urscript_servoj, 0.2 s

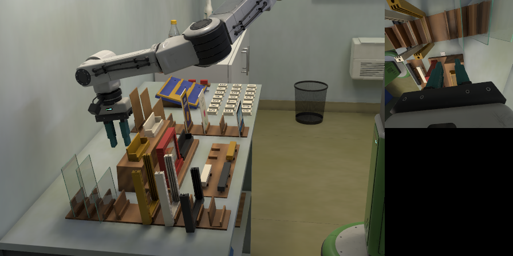R joints -78 74 104 84 -78 -83 78, 713 257 188, -15 -1 -99, 99 5 -15, 30. Torso joints 558. Base. Camera 187 1586 778, 21 -91 -37, -98 -22 -3
servoj([-1.3655, 1.2998, 1.8101, 1.4656, -1.3562, -1.4538, 1.3644])
rq_move(173)
set_torso([0.558])
set_base([0.000, 0.000, 0.0000])

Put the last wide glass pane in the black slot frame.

servoj([-1.3148, 1.2847, 1.7954, 1.2474, -1.3689, -1.4153, 1.5288])
set_base([0.000, 0.000, 0.0001])
